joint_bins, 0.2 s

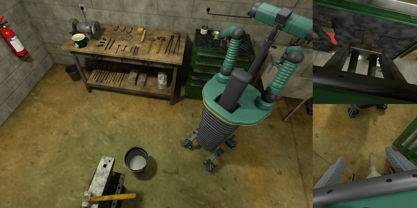R joints -16 14 1 104 0 62 17, 446 -81 360, 0 0 -100, 0 100 0, 92. L joints 46 3 -4 123 49 13 -58, 415 559 411, 57 42 -71, -60 80 0, 68. Torso joints 653. Base. Camera -1180 -300 1467, 40 47 -79, 76 -64 1

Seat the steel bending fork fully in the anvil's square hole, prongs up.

127 129 128 127 128 128 129 213 128 129 128 127 129 128 127 134 128 119 92 149
